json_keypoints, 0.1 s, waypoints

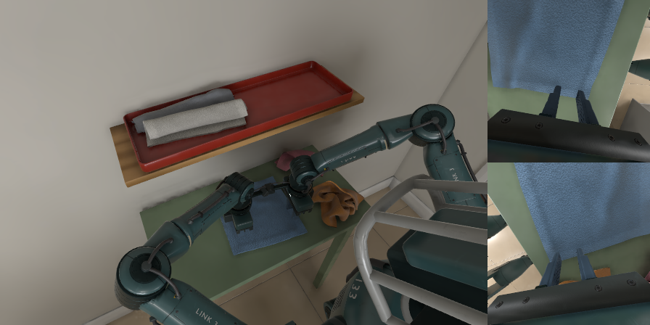R 422 -27 63, 4 0 -100, 99 -15 3, 30. L 447 147 62, 4 1 -100, -99 16 -3, 30. Base. Camera 53 316 836, 60 -29 -75, -44 -90 -1
{"right": {"points": [417.6, -27.2, 183.2, 397.3, -22.9, 62.5, 446.5, -30.3, 64.2]}, "left": {"points": [442.9, 146.5, 182.4, 422.5, 151.0, 61.6, 471.8, 143.2, 63.3]}, "base": [0.0, 0.0, 0.000]}

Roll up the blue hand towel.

{"right": {"points": [403.3, -23.4, 148.8, 383.0, -19.5, 28.0, 432.3, -26.7, 29.8]}, "left": {"points": [433.1, 150.1, 147.7, 407.8, 153.9, 27.8, 457.3, 146.6, 27.5]}, "base": [0.0, 0.2, 0.000]}
